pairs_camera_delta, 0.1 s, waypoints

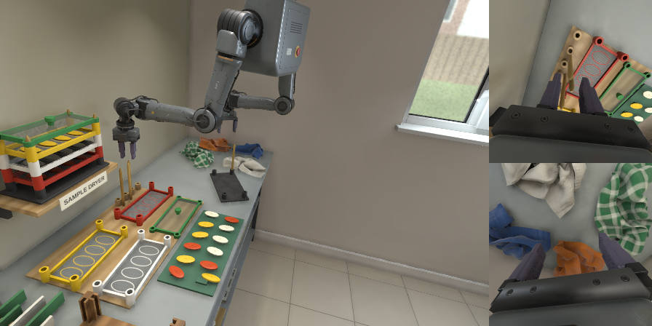R -111 -203 1725, -11 90 42, -89 10 -45, 94. L -499 -33 1190, -10 90 43, 99 8 7, 34. Base. Camera 1546, 11 -90 -43

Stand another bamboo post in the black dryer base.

R: position x=+0 y=+0 z=-1 | L: position x=-6 y=+54 z=+26 rotation rx=-0.1 ry=+0.3 rz=+0.2 | base forward=+0 left=+0 turn_left=+0.0
